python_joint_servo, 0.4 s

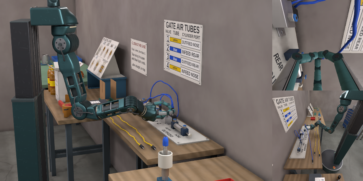R joints 19 7 102 47 -78 -21, 602 1 108, 94 33 -1, 17 -47 87, 5, tips 0 -6 147, 6 4 148, -16 9 152. Torso joints 672. Base. Camera 398 -2044 697, 1 97 -23, 100 -1 -1
arm.servo_j([0.330, 0.115, 1.780, 0.826, -1.365, -0.362])
arm.gripper.move(0.005)
arm.move_thumb(0.000, -0.006, 0.147)
arm.move_index(0.006, 0.004, 0.148)
arm.move_middle(-0.016, 0.009, 0.152)
torso.move(0.672)
base.move(0.000, 0.000, 0.000)

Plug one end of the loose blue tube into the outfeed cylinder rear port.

arm.servo_j([0.305, 0.135, 1.690, 0.821, -1.304, -0.396])
arm.gripper.move(0.034)
arm.move_thumb(0.000, 0.018, 0.129)
arm.move_index(-0.025, -0.014, 0.116)
arm.move_middle(0.025, -0.015, 0.113)
